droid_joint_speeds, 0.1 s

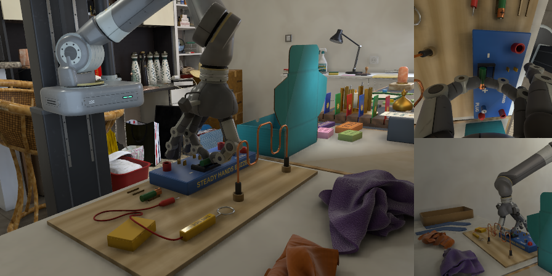R joints -38 55 -55 91 24 78 122, 631 8 860, -11 -2 -99, -99 -10 11, 6, tips 0 -17 158, 30 96 176, 0 12 160, -30 95 176. Torso joints 715. Base. Camera 1173 -512 1098, -70 67 -25, 69 72 -3

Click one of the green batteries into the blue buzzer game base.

[-0.02, -0.01, 0.00, 0.05, 0.03, -0.04, 0.00, 1.00, 0.000, 0.000, 0.000, 0.000, -0.011, 0.000, 0.000, 0.000, 0.000, 0.000, 0.000, 0.000, 0.001, 0.000, 0.000, 0.00]
